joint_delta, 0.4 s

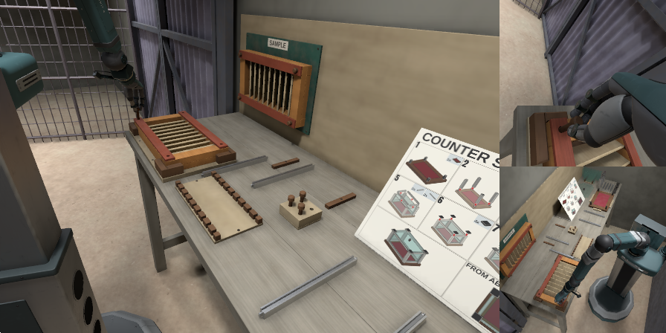R joints 24 60 98 -16 1, 608 -228 103, 1 0 -100, 91 -41 1, 8, tips 15 34 124, 24 57 126, 6 57 125. Torso joints 870. Base. Camera -598 -374 482, 84 -24 -49, -25 -97 3

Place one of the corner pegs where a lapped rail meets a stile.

R500514492494500492t503519493i497487495m500493497 B500500500
